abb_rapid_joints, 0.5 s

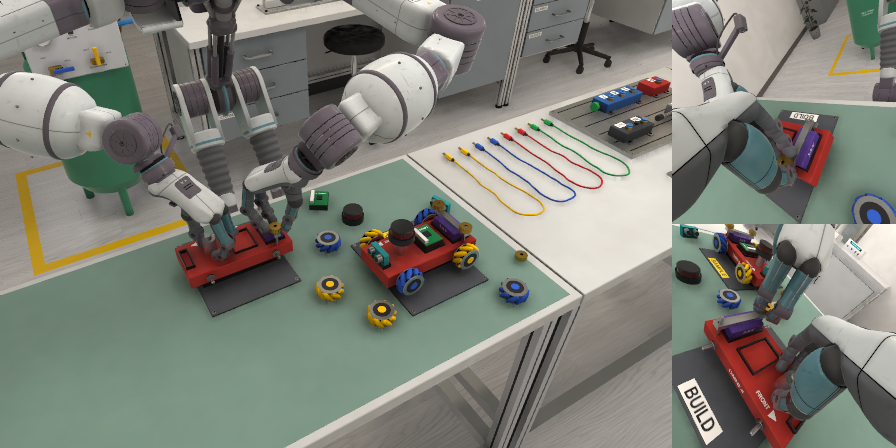R joints 85 79 -79 129 54 -45 32, 564 -282 75, -1 1 -100, 88 48 0, 27, tips 22 36 152, 33 84 154, 9 82 153. L joints 104 18 -88 89 114 -70 -69, 603 -159 111, -2 -3 -100, 67 74 -3, 14, tips 21 -34 154, 33 -65 154, 9 -73 155. Torso joints 451. Base. Camera 1369 -455 780, -67 38 -64, 50 86 -1
T_ROB_R: MoveAbsJ [84.8,78.9,-79.0,129.3,54.4,-45.4,31.8], vmax, fine, tool0;
T_ROB_R: g_MoveTo 26.6;
T_ROB_R: Set_thumb [21.7,35.7,151.8];
T_ROB_R: Set_index [33.5,83.8,153.6];
T_ROB_R: Set_middle [9.0,81.6,153.1];
T_ROB_L: MoveAbsJ [103.5,17.8,-88.2,88.5,113.9,-70.3,-68.6], vmax, fine, tool0;
T_ROB_L: g_MoveTo 14.5;
T_ROB_L: Set_thumb [20.6,-34.4,153.6];
T_ROB_L: Set_index [33.2,-65.4,154.3];
T_ROB_L: Set_middle [9.0,-73.1,154.6];
Set_torso [451.2];
Set_base [0.0,0.0,0.0];

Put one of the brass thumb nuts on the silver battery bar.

T_ROB_R: MoveAbsJ [84.2,78.7,-79.4,128.9,53.3,-45.0,32.2], vmax, fine, tool0;
T_ROB_R: g_MoveTo 30.9;
T_ROB_R: Set_thumb [21.7,32.6,152.3];
T_ROB_R: Set_index [33.4,84.7,154.8];
T_ROB_R: Set_middle [9.0,83.2,153.9];
T_ROB_L: MoveAbsJ [107.7,2.7,-93.4,72.6,116.0,-104.6,-120.2], vmax, fine, tool0;
T_ROB_L: g_MoveTo 0.0;
T_ROB_L: Set_thumb [23.3,-52.5,148.8];
T_ROB_L: Set_index [31.2,-57.1,150.6];
T_ROB_L: Set_middle [8.4,-62.5,149.9];
Set_torso [450.4];
Set_base [0.1,0.1,0.0];
